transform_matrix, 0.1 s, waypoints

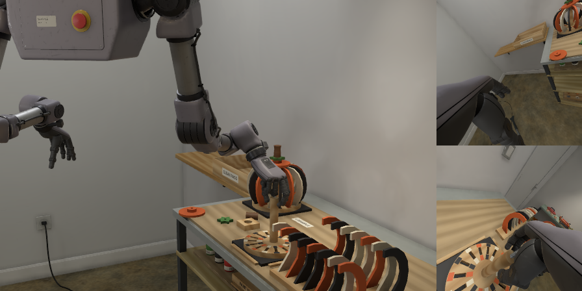R 416 -389 172, 0 0 -100, -45 -89 0, 40, tips 15 19 124, 23 74 125, 5 74 125, -11 41 63, -27 37 58. L 372 324 259, 0 0 -100, -100 0 0, 96, tips 15 12 123, 26 -105 124, 5 -106 125, -16 -106 122, -40 -102 103. Base. Camera -1172 -693 697, 93 28 -21, 29 -96 0
right matrix: 0.891 -0.453 0.003 0.416 -0.453 -0.891 -0.003 -0.389 0.004 0.001 -1.000 0.172; gripper: 0.040; thumb: 0.015 0.019 0.124; index: 0.023 0.074 0.125; middle: 0.005 0.074 0.125; ring: -0.011 0.041 0.063; little: -0.027 0.037 0.058
left matrix: 0.000 -1.000 0.000 0.372 -1.000 0.000 0.000 0.324 0.000 0.000 -1.000 0.259; gripper: 0.096; thumb: 0.015 0.012 0.123; index: 0.026 -0.105 0.124; middle: 0.005 -0.106 0.125; ring: -0.016 -0.106 0.122; little: -0.040 -0.102 0.103
base: 0.000 0.000 0.000

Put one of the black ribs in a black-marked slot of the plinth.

right matrix: 0.896 -0.445 0.004 0.414 -0.445 -0.896 -0.003 -0.389 0.005 0.001 -1.000 0.223; gripper: 0.038; thumb: 0.015 0.020 0.125; middle: 0.005 0.073 0.125; ring: -0.012 0.040 0.065; little: -0.027 0.038 0.059
base: 0.000 0.001 -0.001
